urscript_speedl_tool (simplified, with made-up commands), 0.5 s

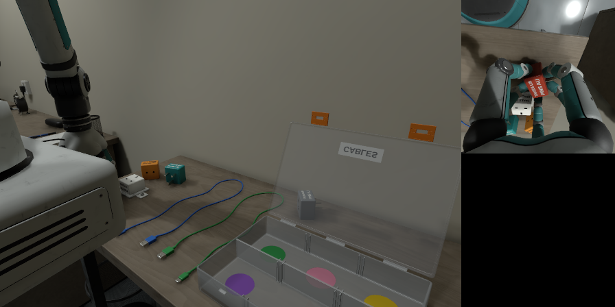R -356 320 661, 0 100 0, 0 0 100, 40, tips 0 -30 146, 22 -7 146, 14 18 146, -19 26 146, -22 -7 146. Base. Camera 1120, -1 35 94, 100 4 0

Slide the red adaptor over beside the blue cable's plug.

speedl(in_tool([-0.132, -0.076, -0.021, -0.01, -0.01, -0.93]), a=5)
rq_move(214)
set_thumb([0.000, 0.000, 0.000])
set_index([0.000, 0.000, 0.000])
set_middle([0.000, 0.000, 0.000])
set_ring([0.000, 0.000, 0.000])
set_little([0.000, 0.000, 0.000])
set_base([0.000, 0.000, 0.000])
